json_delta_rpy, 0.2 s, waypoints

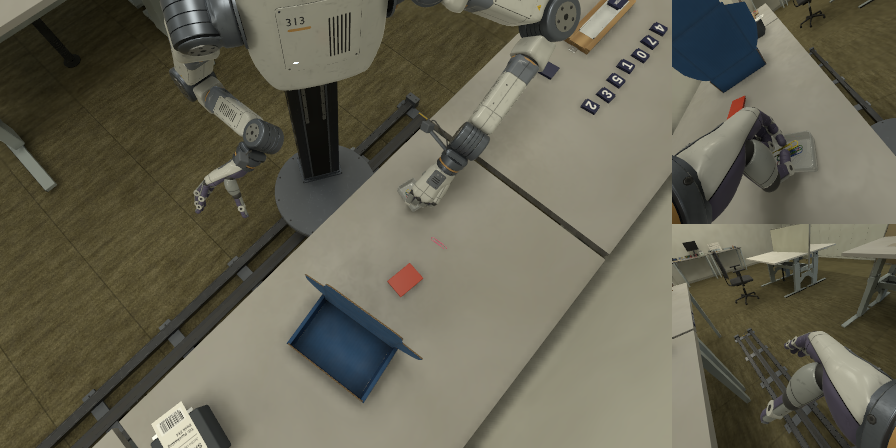R 290 -318 115, 64 -27 -72, -39 -92 0, 96, tips 15 -12 123, 21 106 124, 4 106 125, -13 107 122, -28 104 102. L 347 187 23, -12 -12 -99, -61 79 -2, 0, tips 18 -35 106, 19 -56 108, 7 -44 68, -10 -41 61, -21 -40 55. Base. Camera 712 -118 1013, -33 7 -94, 26 96 -2

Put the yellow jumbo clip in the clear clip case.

{"right": {"position": {"x": 0.8, "y": 0.2, "z": -0.2}}, "left": {"position": {"x": 4.8, "y": -1.3, "z": 15.0}, "rotation": {"roll": 0.1, "pitch": 0.1, "yaw": 0.6}, "grip": 0.07, "thumb": {"thumb_x": -0.2, "thumb_y": 4.8, "thumb_z": 1.5}, "index": {"index_x": -1.1, "index_y": -4.4, "index_z": 0.3}, "middle": {"middle_x": 0.0, "middle_y": -0.1, "middle_z": 0.0}, "ring": {"ring_x": -0.1, "ring_y": -0.2, "ring_z": -0.1}, "little": {"little_x": 0.9, "little_y": 0.5, "little_z": 0.8}}}
